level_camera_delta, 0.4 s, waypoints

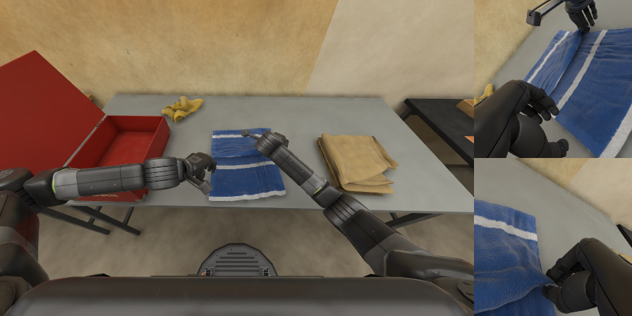R 165 564 473, 9 99 14, 54 -17 82, 0, tips 15 38 124, 22 51 126, 5 48 125, -12 47 121, -28 49 109. L -106 498 295, 4 100 8, -43 9 -90, 36, tips 15 -21 124, 21 -72 125, 4 -72 125, -12 -73 122, -28 -75 109. Base. Head 0 52. Camera 599, 0 80 60, 100 0 0

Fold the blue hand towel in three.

R507506495504486498500t506540477i496475487m500489493r500500500l500500500 L500500500500500500500t500500500i500500500m500499500r500500500l500500500 B500500500 E500500
